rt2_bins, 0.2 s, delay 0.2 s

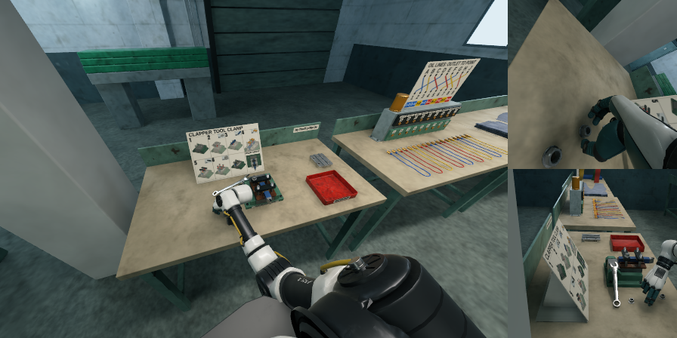R 556 -192 872, 16 -18 -97, 71 70 -1, 37, tips 15 22 124, 24 79 125, 6 71 125, -10 41 65, -22 40 58. Base. Camera 63 -49 1568, 65 -41 -65, -53 -85 0

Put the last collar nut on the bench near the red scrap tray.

0 130 115 162 128 127 120 165 128 128 128 128 127 128 128 128 128 128 128 128 128 127 129 128 128 128
